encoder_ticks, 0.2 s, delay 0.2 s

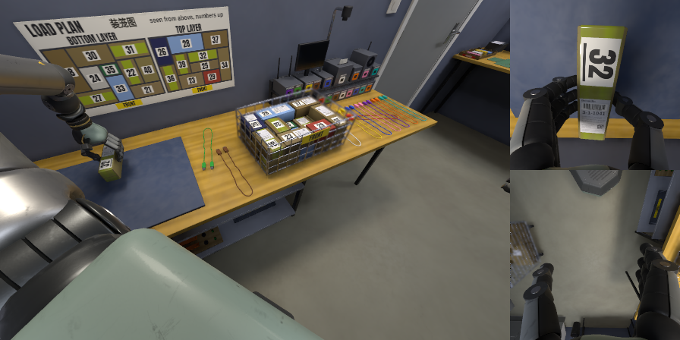R joints 165 39 -141 108 -84 51 75, 438 -304 395, 0 0 -100, 48 88 0, 126, tips 0 -75 145, 23 74 147, 0 74 147, -23 74 147. L joints -6 116 -39 74 -51 37 40, 292 776 118, 0 0 -100, -78 63 0, 44, tips 0 31 144, 23 -30 146, 0 -30 146, -23 -30 147. Torso joints 691. Base. Head 29 49. Camera 121 40 615, 58 32 -75, 48 -88 0
3921,2486,443,3277,1097,2624,2903,126,0,-75,145,23,74,147,0,74,147,-23,74,147,1978,3367,1601,2885,1470,2466,2505,44,0,31,144,23,-30,146,0,-30,146,-23,-30,147,691,0,0,2048,2374,2602

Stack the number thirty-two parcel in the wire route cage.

3921,2486,444,3278,1098,2624,2904,126,0,-75,145,23,74,147,0,74,147,-23,74,147,1914,3486,1662,2919,1488,2558,2390,29,0,19,141,23,-23,145,0,-23,145,-23,-23,145,691,0,0,2048,2373,2602
